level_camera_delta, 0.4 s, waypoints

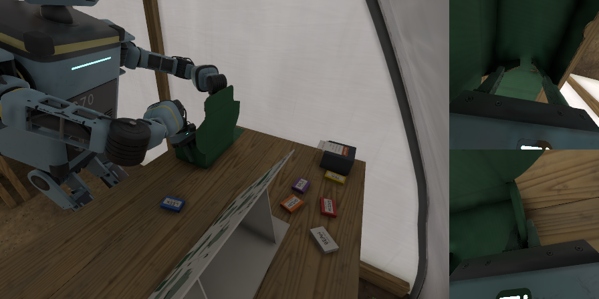R -126 510 696, 34 92 -22, -50 -2 -87, 13. L -31 463 891, 0 100 0, -87 0 50, 79. Base. Camera 544, 1 56 83, 100 -1 0

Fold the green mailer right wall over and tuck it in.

R501502500506500513499 L499519500500500500501 B500500500
